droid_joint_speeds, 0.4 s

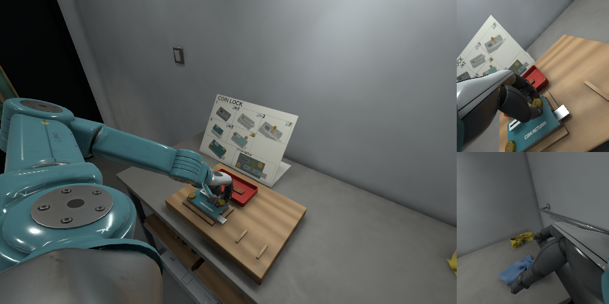R joints -3 26 29 140 61 -70 51, 425 -269 227, 36 77 -53, 92 -38 6, 96, tips 15 -12 123, 21 106 124, 4 106 125. L joints 78 103 -99 132 -145 46 -110, 361 445 86, 0 0 -100, -96 -26 0, 17, tips 15 -31 124, 24 -63 125, 6 -63 125. Torso joints 294. Base. Head 55 34. Camera 124 72 569, 48 68 -55, 82 -58 0

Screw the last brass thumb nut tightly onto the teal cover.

[0.00, 0.00, 0.00, 0.00, 0.00, 0.00, 0.00, 0.00, 0.000, 0.000, 0.000, 0.000, 0.000, 0.000, 0.000, 0.000, 0.000, 0.05, -0.19, -0.02, 0.13, -0.19, 0.72, 0.87, 0.79, -0.002, 0.036, 0.011, 0.003, -0.023, 0.006, 0.000, -0.020, 0.007, 0.000, 0.000, 0.000, 0.000, 0.00, 0.00]
